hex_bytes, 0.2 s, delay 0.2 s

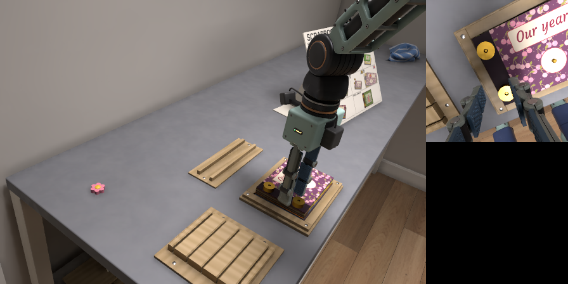R 214 449 570, -1 100 0, 73 1 69, 38. Camera 519, 6 53 85, 99 -11 0

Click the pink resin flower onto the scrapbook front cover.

9C56A68188298486D1B4B
